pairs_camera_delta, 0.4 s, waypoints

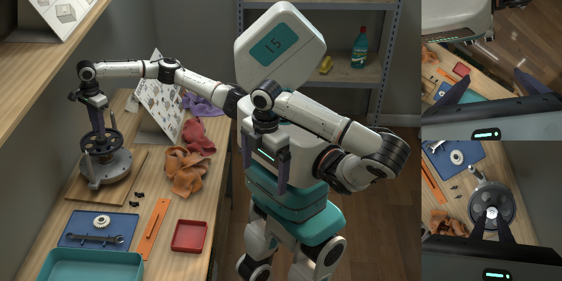R -430 -41 1889, 5 80 60, -74 -38 56, 29. L 143 97 1319, 4 79 61, 60 47 -65, 128. Base. Camera 1330, -4 -79 -61

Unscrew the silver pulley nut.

R: position x=+1 y=+16 z=+12 rotation rx=+0.2 ry=-0.5 rz=+0.0 | L: position x=+0 y=+0 z=+0
